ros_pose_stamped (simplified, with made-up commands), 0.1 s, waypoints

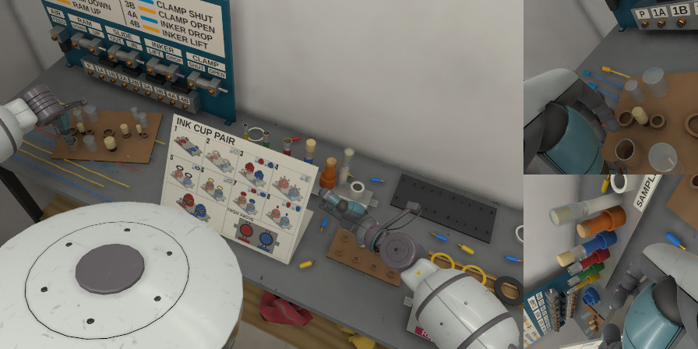R 630 4 190, -2 97 26, 45 24 -86, 11, tips 24 36 133, 26 80 136, 9 55 93. L 465 787 79, 1 0 -100, -37 -93 -1, 39, tips 21 -28 153, 34 -88 155, 9 -88 154. Base. Camera 40 -209 1059, 51 33 -80, 55 -84 1
right_pose: {position: {x: 0.6302, y: 0.0037, z: 0.1902}, orientation: {x: -0.591, y: -0.147, z: -0.177, w: 0.773}}
right_gripper: {position: 0.0114}
right_thumb: {thumb_x: 0.0241, thumb_y: 0.0356, thumb_z: 0.1332}
right_index: {index_x: 0.0261, index_y: 0.0804, index_z: 0.1355}
right_middle: {middle_x: 0.0085, middle_y: 0.0545, middle_z: 0.0925}
left_pose: {position: {x: 0.4652, y: 0.7866, z: 0.0786}, orientation: {x: -0.982, y: 0.187, z: -0.004, w: 0.002}}
left_gripper: {position: 0.0391}
left_thumb: {thumb_x: 0.0214, thumb_y: -0.0281, thumb_z: 0.1529}
left_index: {index_x: 0.0335, index_y: -0.0877, index_z: 0.1546}
left_middle: {middle_x: 0.0087, middle_y: -0.0876, middle_z: 0.1543}
base: {forward: 0.0000, left: 0.0000, turn_left: 0.000}

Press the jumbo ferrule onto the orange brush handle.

right_pose: {position: {x: 0.6307, y: 0.0040, z: 0.1900}, orientation: {x: -0.594, y: -0.150, z: -0.178, w: 0.770}}
right_thumb: {thumb_x: 0.0241, thumb_y: 0.0364, thumb_z: 0.1332}
right_index: {index_x: 0.0261, index_y: 0.0803, index_z: 0.1355}
right_middle: {middle_x: 0.0085, middle_y: 0.0546, middle_z: 0.0926}
left_pose: {position: {x: 0.4727, y: 0.7887, z: 0.0686}, orientation: {x: -0.982, y: 0.187, z: -0.004, w: 0.002}}
left_thumb: {thumb_x: 0.0216, thumb_y: -0.0282, thumb_z: 0.1530}
left_middle: {middle_x: 0.0086, middle_y: -0.0875, middle_z: 0.1544}
base: {forward: -0.0005, left: 0.0005, turn_left: 0.000}
